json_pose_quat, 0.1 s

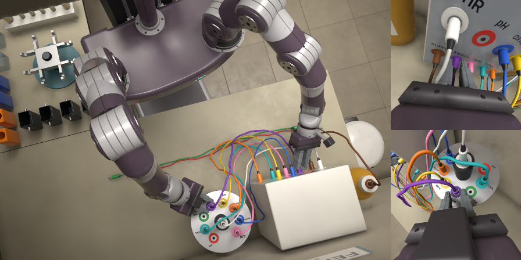R 511 -72 242, 49 42 -77, 65 -76 -1, 24. L 530 284 115, 71 -36 -60, -19 -92 33, 20. Base. Camera 438 -78 1343, -13 6 -99, 41 91 0
{"right": {"position": [0.511, -0.072, 0.242], "rotation": [0.121, -0.882, -0.324, -0.321], "gripper": 0.024}, "left": {"position": [0.530, 0.284, 0.115], "rotation": [0.194, 0.894, -0.020, 0.403], "gripper": 0.020}, "base": [0.000, 0.000, 0.000]}

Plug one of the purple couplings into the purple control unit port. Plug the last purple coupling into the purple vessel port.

{"right": {"position": [0.483, -0.093, 0.257], "rotation": [0.111, -0.888, -0.329, -0.300], "gripper": 0.029}, "left": {"position": [0.504, 0.291, 0.142], "rotation": [0.185, 0.897, -0.004, 0.402]}}
